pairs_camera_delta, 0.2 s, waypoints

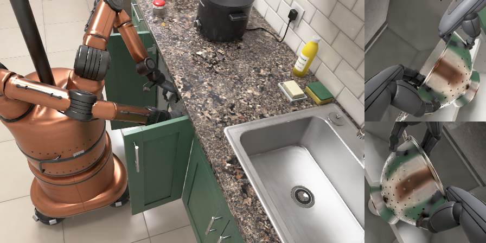R -25 5 1412, 17 51 84, 79 -58 20, 0, tips 5 27 105, 17 33 101, 4 38 103, -10 45 102. L -51 -105 1459, 6 67 74, -99 -7 14, 31, tips 13 -17 104, 17 -61 105, 4 -61 105, -11 -62 102. Camera 1735, 9 -64 -77

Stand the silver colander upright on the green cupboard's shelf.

R: position x=+0 y=+0 z=+0 rotation rx=+0.1 ry=+0.0 rz=+0.0 grip=+1 thumb thumb_x=+10 thumb_y=+30 thumb_z=-12 index index_x=-1 index_y=-12 index_z=-9 middle middle_x=+0 middle_y=-12 middle_z=-9 ring ring_x=+0 ring_y=-4 ring_z=-2 | L: position x=-5 y=+1 z=-15 rotation rx=-1.4 ry=-6.0 rz=-2.6 grip=-1 thumb thumb_x=+0 thumb_y=+0 thumb_z=+0 index index_x=+0 index_y=+1 index_z=+0 middle middle_x=+0 middle_y=+1 middle_z=+0 ring ring_x=+0 ring_y=+0 ring_z=+0
